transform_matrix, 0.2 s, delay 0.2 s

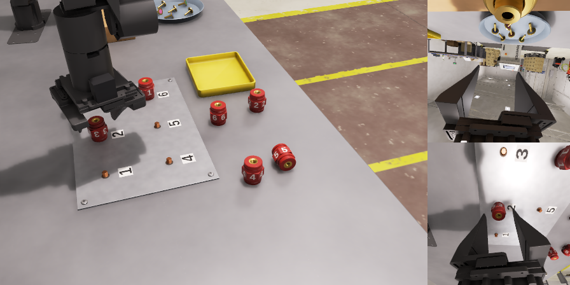R 268 -185 41, 1 0 -100, 90 44 1, 54. L 358 296 106, 89 -6 -46, 10 99 7, 75. Camera 395 -759 435, 8 78 -63, 99 -12 -2
right matrix: -0.438 0.899 0.007 0.268 0.899 0.438 0.003 -0.185 -0.001 0.007 -1.000 0.041; gripper: 0.054
left matrix: -0.452 0.103 0.886 0.358 0.106 0.992 -0.062 0.296 -0.886 0.066 -0.459 0.106; gripper: 0.075

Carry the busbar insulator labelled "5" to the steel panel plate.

right matrix: -0.585 0.793 0.173 0.310 0.810 0.584 0.061 -0.200 -0.053 0.176 -0.983 0.078; gripper: 0.057
left matrix: -0.451 0.105 0.886 0.358 0.107 0.992 -0.063 0.296 -0.886 0.067 -0.459 0.106
